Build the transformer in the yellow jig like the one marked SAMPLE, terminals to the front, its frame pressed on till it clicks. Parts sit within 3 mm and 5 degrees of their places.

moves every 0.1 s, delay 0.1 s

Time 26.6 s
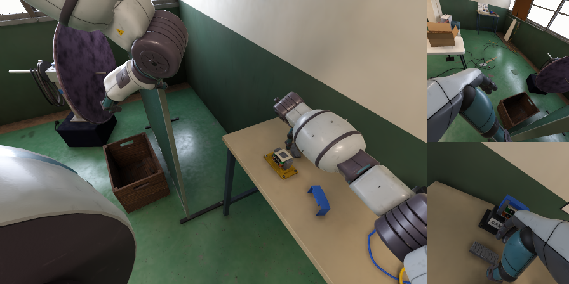C545 R595654394500600500599500510068t522514653i530602655m506602655e600593281 L448574371497575567593477530119t521513652i530370654m506370654e404451316

R500514508t500508500i500492500m500491500
R500516508t500511500i500490500m500489500
R500517508t500511500i500489500m500489500
R499516508t500510500i500488500m500489500
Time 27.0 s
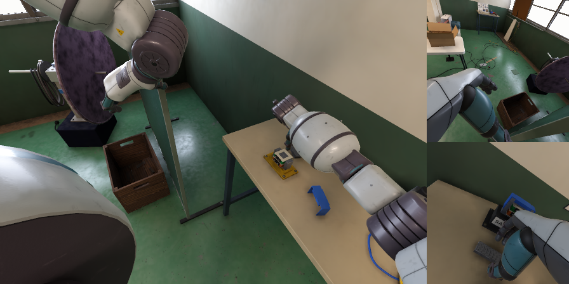C545 R595659397500600500599500510053t522521654i530595655m506594655e597594283 L448574371497575566593478530119t521513652i530370654m506370654e405451315

R499512506t500510500i500488500m500489500
R499507504t500510500i500489500m500489500
R500503502t500511500i500494500m500494500
Rt500500499i500499499m500499499
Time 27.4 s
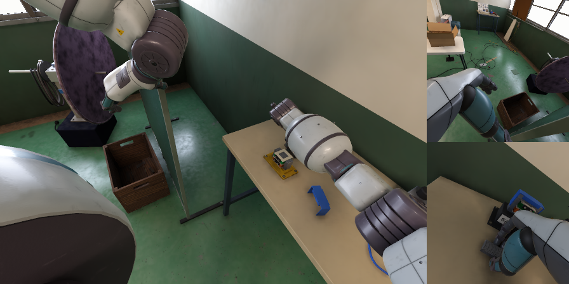C545 R595664400500600500599500510028t521532654i530581655m506581655e592595285 L448574371497575567593477530119t521513652i530370654m506370654e405451315

R501503500500501500500t502512496i500492497m500497498
Rt503525491i499483494m500492496
Rt504536486i499477491m500488495
Rt504534487i499478492
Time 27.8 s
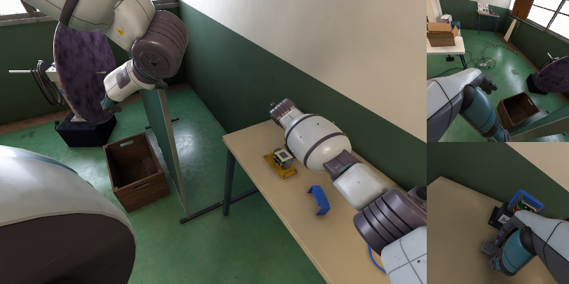C545 R595664400500600501600500510023t521535653i530578654m506579654e592595285 L448574371497575566593477530119t521513652i530370654m506370654e405451316

Rt504534488i500477492m501488496
R501501499
Rt505534487
R501496500500499500500m500488495
R501485500500498500500e509492499
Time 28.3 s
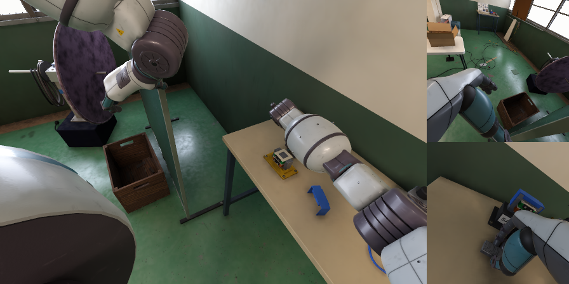C545 R595664400500600501600500510022t521536653i531577654m507578654e592595285 L448574371497575566593477530119t521513652i530370654m506370654e405451316

R499470499500496500500e517488497
R496454497500492500500e524484494
R489451489499489500500e528488489
R483452482500488500500e529490486
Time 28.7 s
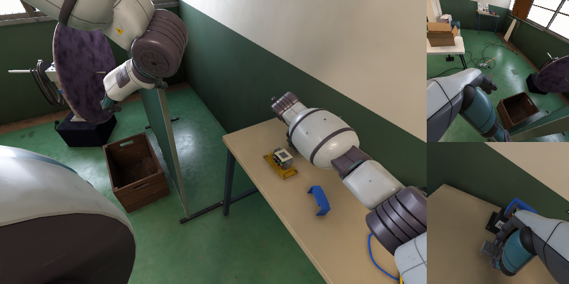C545 R594654399500600501599499515022t521536653i531577654m506578654e598591283 L448574371497575566593477530119t521513652i530370654m506370654e404451315

R474465474499487501500e526497483
R467481468499487501500e522505481
R464497466499488501500e516511481
R468506469499490501500e511512483
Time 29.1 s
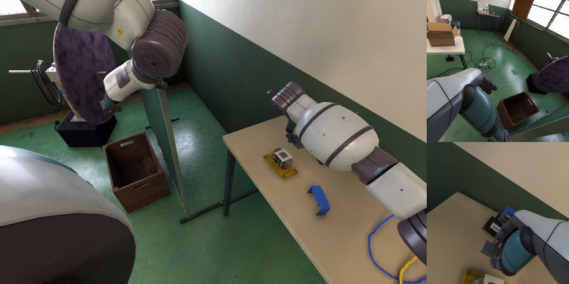C545 R585639390500600501595499532022t521536653i531577654m506578654e608590277 L448574371497575566593477529119t521513652i530370654m506370654e404451316

R477510478499492501500e506510488
R486513487499495500500e503508492
R493512493499497500500
hold
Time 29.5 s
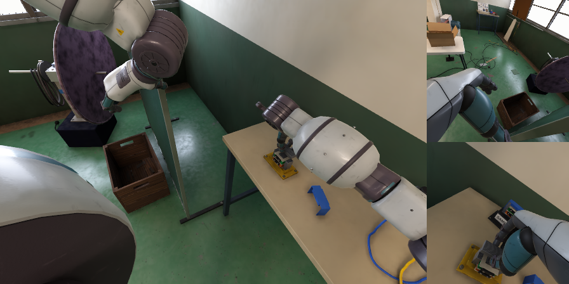C545 R575643381500600501590499543022t521536653i531577654m506578654e612594271 L448574371497575566593477529119t521513652i530370654m506370654e404451316

R500500500
R499500500500500501500
R499500500
hold
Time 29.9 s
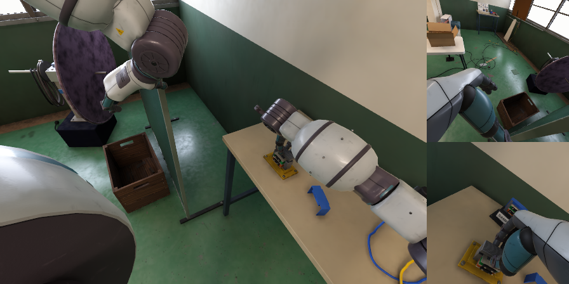C545 R574645380500600501590500544022t521536653i531577654m506578654e612595271 L448574371497575566593477530119t521513652i530370654m506370654e404451315

R500500500
R499503499500501499500
R499505499500502499500
R498504500
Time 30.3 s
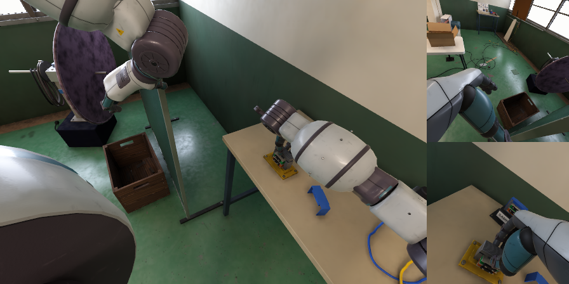C545 R574646380500600501590499543022t521536653i531577654m506578654e611595271 L448574371497575566593478530119t521513652i530370654m506370654e404451315

R499503500
R499502500
hold
hold
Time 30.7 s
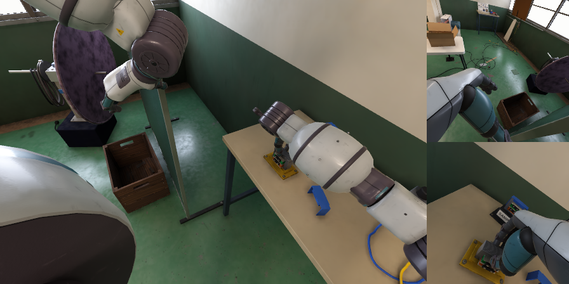C545 R574647380501600501591499542022t521536653i531577654m506578654e611596271 L448574371497575566593477530119t521513652i530370654m506370654e404451315

hold
R500501500t502518495i499488496m500494498
Rt500499500i500499500m500499500
Ri500501500m500501500
hold
Rt500501500i500501500m500501500
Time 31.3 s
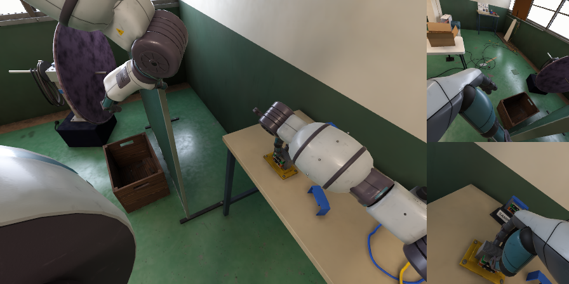C545 R574647380501600501591499542025t521533653i530578655m506579655e611596271 L448574371497575566593477530119t521513652i530370654m506370654e405451316

Rt500500499i500501500m500501500
Rt500496500i500505500m500506500
Rt500492500i500511500m500510500
R500499500t500489501i500512500m500511500
R500495499t500489500i499512500m500511500
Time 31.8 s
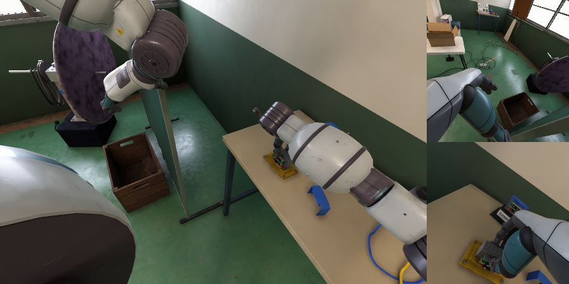C545 R574647380501600501591499542038t521528653i531586655m506587655e610596271 L448574371497575566593477530119t521513652i530370654m506370654e404451315

R500489498499498499500t500490500i499510500m500510500
R502486493498494497500t500490500i499511500m500511500
R505488484496487493500t500489500i500511500m500511500
R508493473494481490500t500489500i500511500m500511500e526484486
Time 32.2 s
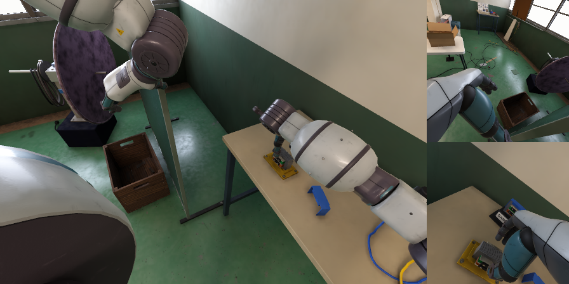C545 R574643378503600499588497547064t521516653i530600655m506600655e612595271 L448574371497575566593477530119t521513652i530370654m506370654e405451315

R510496466492477488500t500488500i500511500m500511500e531481481
R511497463491476487500t500488500i500511500m500512500e532480479
R511499462490475487500t500488500i500511500m500512500e531481477
R511501461490475487500t500489500i500511500m500512500e530481476
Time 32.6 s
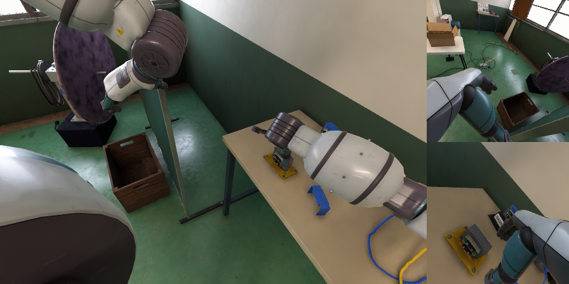C545 R579641365522597493568490573093t521501653i530614655m506614655e623588264 L448574371497575566593477529119t521513652i530370654m506370654e404451316

R511501462491474487500t500489500i500510500m500511500e529480474
R511502461491475486500t500492499i500509499m500509500e528479473
R511503460491475487500e526479473
R510504462491476487500
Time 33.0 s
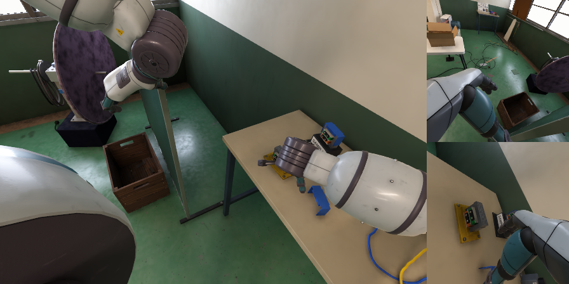C545 R584642349544590493536490593119t521488652i530628654m506627655e635580254 L448574371497575566593477529119t521513652i530370654m506370654e404451315

R509507467491479489500
R508508473493482491500
R506508480494486493500
R504508486496490495500
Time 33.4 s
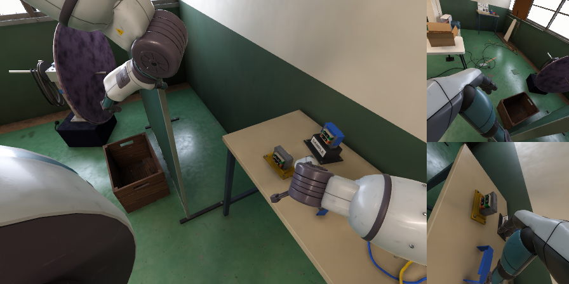C545 R588644337558582499507496600119t521487652i530628654m506629655e643574244 L448574371497575566593477529119t521513652i530370654m506370654e404451315

R502508493497494497500
R501506497498496498500
R500503499e501497501
R500501500e500497502
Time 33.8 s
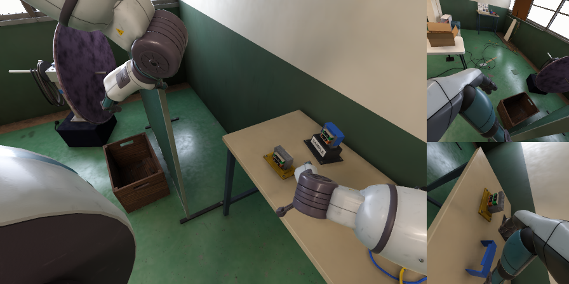C545 R589646334562579501498500600119t521487652i530628654m506629655e645573240 L448574371497575566593477530119t521513652i530370654m506370654e404451315

hold
hold
R503508500t500504501i500499500
R506517500t500507501i500496501m500496500
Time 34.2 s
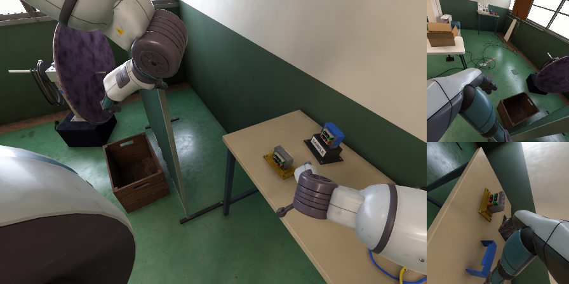C545 R589646334562579501498500600119t521488652i530628654m506629655e645572241 L448574371497575566593477530119t521513652i530370654m506370654e404451315

R510525499500501501500t500510501i500492501m500493500
R511525500t500511500i500490500m500490499e500509494
R509520500t500511500i500489500m500489500e500505496
R506513500t500510500i500490500m500489500
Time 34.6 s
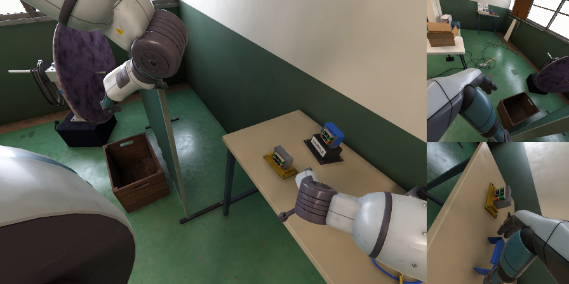C545 R592656334561579500499500600099t521500653i530618655m506620654e645576238 L448574371497575566593477530119t521513652i530370654m506370654e404451315

R502506500t500505500i500491500m500489500
Rt500501500i500501500m500501500
Rt501515500i500493501m500499500
Rt502531498i500485500m500495499
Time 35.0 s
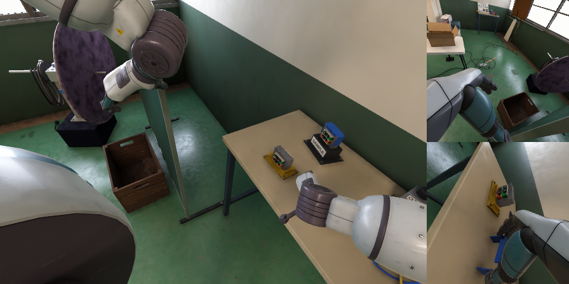C545 R593658334561579501499500600089t520504653i530613655m506613655e645576238 L448574371497575566593477530119t521513652i530370654m506370654e404451315

Rt503540495i500476499m500488499
Rt503538496i500475499m500487499
Rt503539495i500473499m500485499
R500495500
R500485500500499500500
R499470502500496500500
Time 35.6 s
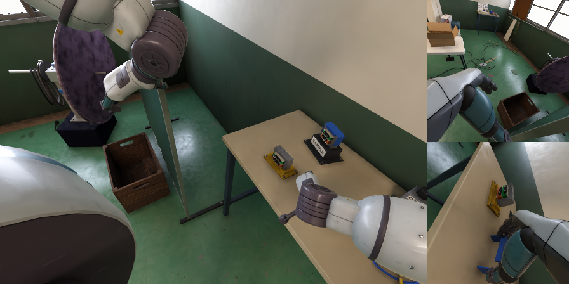C545 R593658334561579501499500600084t521508653i530612655m506613654e645576238 L448574371497575566593477530119t521513652i530370654m506370654e404451315

R498457505500493500500e509473497
R495452512500491500500e508468502
R490454520500490500500e503469509
R484463530499490500500e497477518
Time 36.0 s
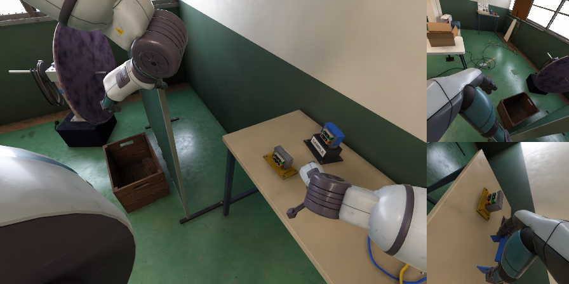C545 R592643336561579506490500600084t521508653i530612655m506613654e648567237 L448574371497575567593477529119t521513652i530370654m506370654e404451315

R481472539500490500500e492482525
R479483544500490500500e488488530
R478492546500490500500e485493531
R477497547500490501500e483497531
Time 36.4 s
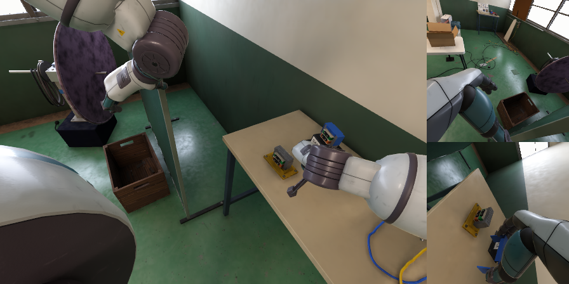C545 R586631351560579514477500597084t521508653i530612655m506613654e646560246 L449574371497575566593478530119t521513652i530370654m506370654e405451316

R477500547501490501500e482499530
R479504543501490501500e482501528
R482507538501491501500
R487510528501493501500
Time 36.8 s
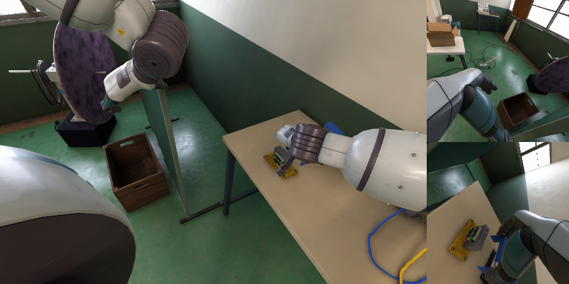C545 R576631369557579521464501593084t521508653i530612655m506613654e638559259 L448574371497575566593478530119t521513652i530370654m506370654e405451316

R492512517501495500500
R496510508501496500500
hold
R500502500
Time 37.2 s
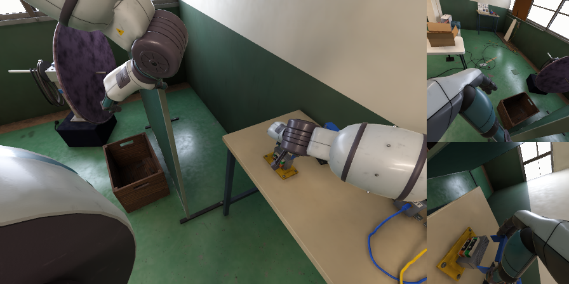C545 R572635378555579526457501590084t521508653i530612655m506613654e634561264 L448574371497575566593478530119t521513652i530370654m506370654e405451315

hold
hold
hold
R500502500
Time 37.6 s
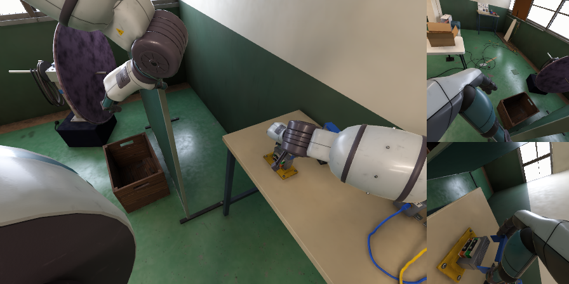C545 R572636378555579527456500590084t521508653i530612655m506613654e634562263 L448574371497575566593477530119t521513652i530370654m506370654e404451315

R499504500499500500500
R499505500
R499505500499500500500t504539494i499473498
R499505500
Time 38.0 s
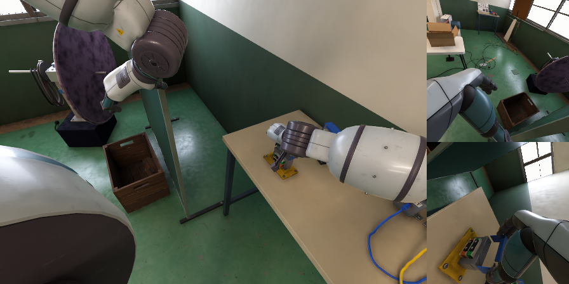C545 R572637378555580526456501590084t521508653i530612655m506613654e634562264 L448574371497575566593477530119t521513652i530370654m506370654e404451315

R499505500
R500505500
R500506499
R500505499
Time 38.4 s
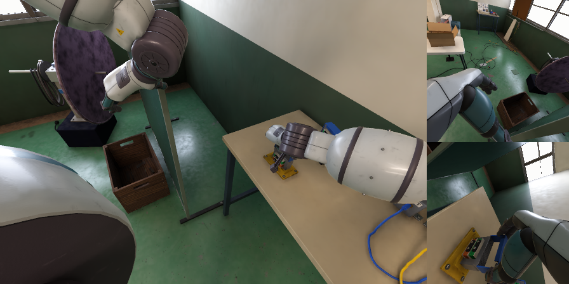C545 R572639378555580526456501590084t522508653i530612655m506612654e633563264 L448574371497575566593477530119t521513652i530370654m506370654e404451315

R500505499t502538495i499474499m501487499e500499500
R500505500
R500505500
R500505500t501537495i500475499
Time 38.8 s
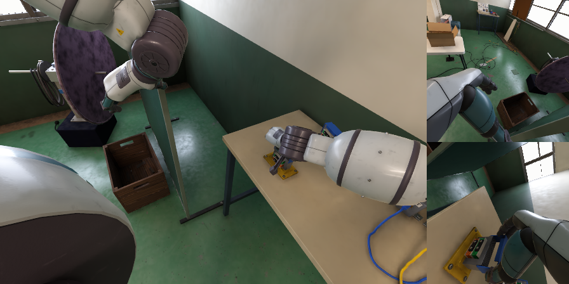C545 R572641378555580526456501590084t522508653i529612655m506612654e633564264 L448574371497575567593477530119t521513652i530370654m506370654e404451315

R500503500
hold
hold
hold
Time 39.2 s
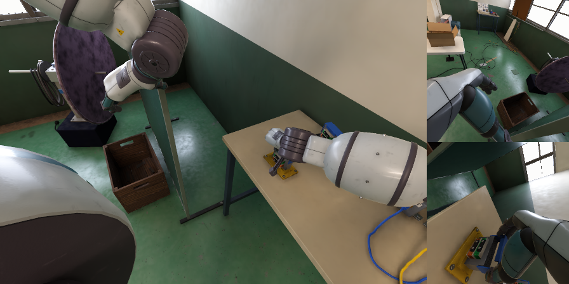C545 R572643378555580526456501590084t522508653i530612655m506612654e633565264 L448574371497575566593477530119t521513652i530370654m506370654e404451316

R500504500500499500500
R500508500
R501512499
R500511500
R500510500
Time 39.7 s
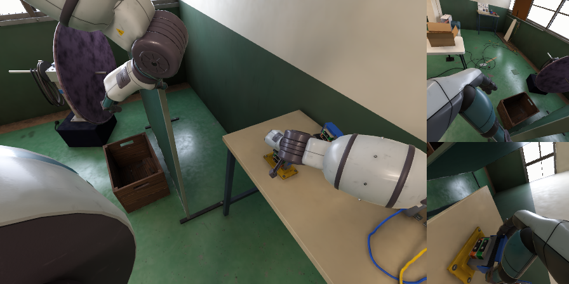C545 R572645378554580526455501589084t522508653i530612655m506612654e633567264 L448574371497575566593477530119t521513652i530370654m506370654e405451316

R500509500
R500508499
R500508499
R500507500
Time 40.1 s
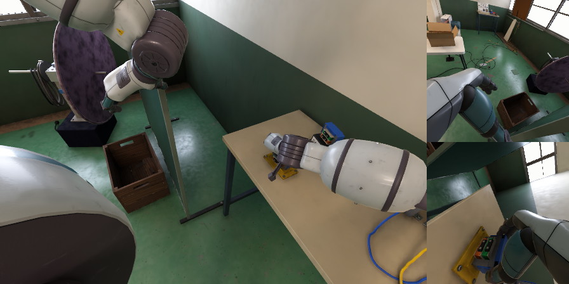C545 R572649378554580526455501589084t522508653i530612655m506612654e632569263 L448574371497575566593477530119t521513652i530370654m506370654e405451316

R500507500
R500508500
R500510500e499502502
R501511500
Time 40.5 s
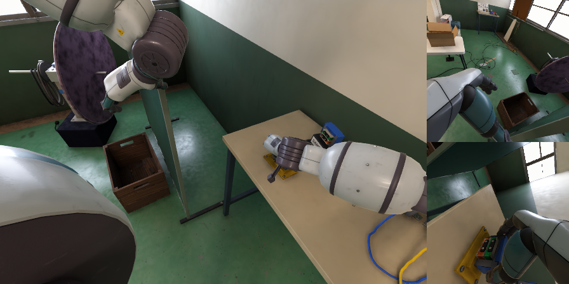C545 R572651378555579527455500589084t520508653i529612655m506612654e632571264 L449574371497575567593477529119t521513652i530370654m506370654e405451316

R501513500
Rt505536496i501478499m501488499
R502512500
R502509501t506535497i501479500
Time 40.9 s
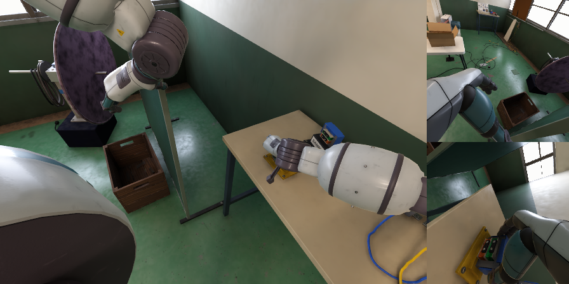C545 R572651378555579527456500590084t517507653i528611654m505612654e632571264 L448574371497575567593477530119t521513652i530370654m506370654e405451316

R502506500498499499500m501489499
R502502501
R502499501
R502497500
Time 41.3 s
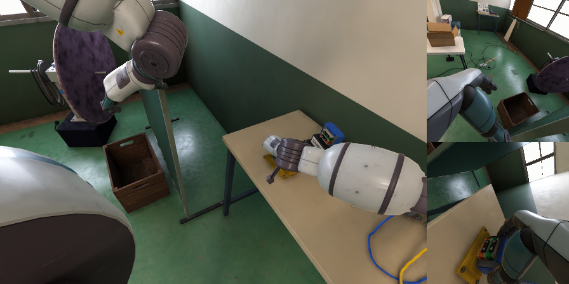C545 R571651378555579527455500589084t518507653i528611654m505612654e631571264 L448574371497575566593478530119t521513652i530370654m506370654e405451316

R501496500t504537496i501477500
Rt503538495i500475499m500487499
Rt502539495i500474499
R500497500t501540494
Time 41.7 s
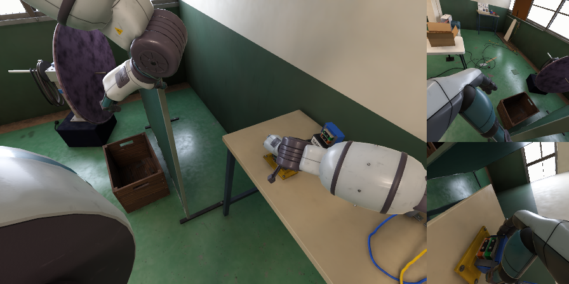C545 R572650377555579527455501589084t521508653i530612655m506613654e632570263 L448574370497575567593477530119t521513652i530370654m506370654e404451315

Rt500540494
hold
R499499500t499520499i500487500m500493500
R499500500t500499500i499500500m500499500
R499501499i500501500m500501500
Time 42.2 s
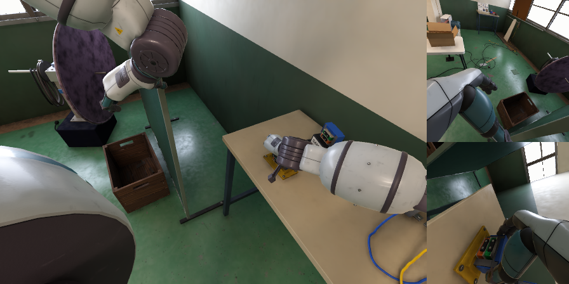C545 R572650378555579527455501589085t521507653i530612655m507613655e632570263 L448574370497575567593477529119t521513652i530370654m506370654e404451315

hold
Rt499500500i500501500m500501500
Ri500501500m500501500
Rt500496500i500505500m500505500
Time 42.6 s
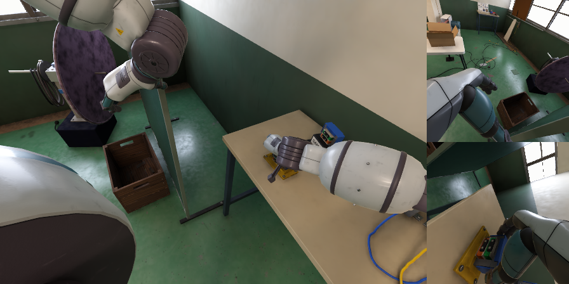C545 R572650378555579527455501589089t521505653i530614654m507614654e632570264 L448574371497575567593477530119t521513652i530370654m506370654e404451315

Rt500489500i500509500m499509500
R500501500t500491500i500507500m499507500
R500501500t500496500i500502500m499503500
Ri500498500m500499500
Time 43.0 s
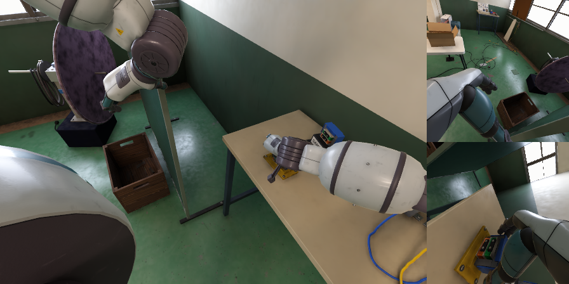C545 R572651378555579526455502589106t521496653i530622655m506622655e632570264 L448574371497575566593477530119t521513652i530370654m506370654e404451315

Ri500497500m500497500
Ri500498500m500497500
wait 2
R500499500t500498500i500502500m500502500
R500497500500500501500t500494500i500505500m500505500
R500493500t500491499i500508500m500509500
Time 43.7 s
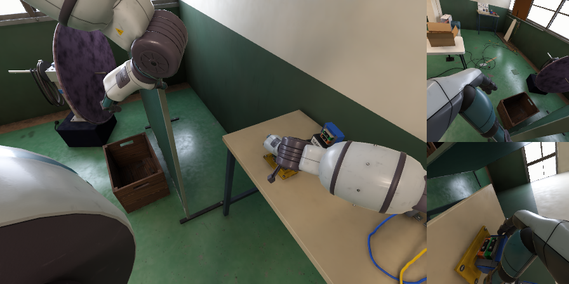C545 R572650377555579526455502589104t521496653i530620655m506620655e632570264 L448574371497575566593477530119t521513652i530370654m506370654e404451315

R500487500t500492499i500508499m500509500e503489500
R500472499e505480501
R501458497e508472498
R504453487e514471491
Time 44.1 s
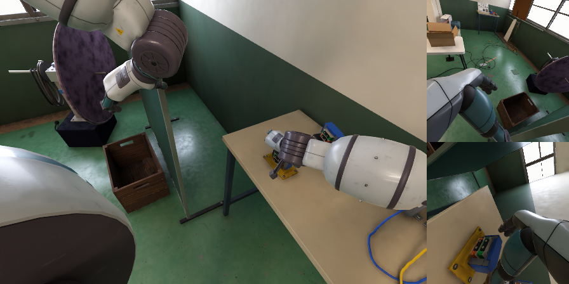C545 R572643377554580527455501589119t521487652i530630654m506630655e633566263 L448574371497575567593477530119t521513652i530370654m506370654e404451315

R507459475t500499500e518474482
R511475462e522484473
R514486456e523491467
R513497456e521497467
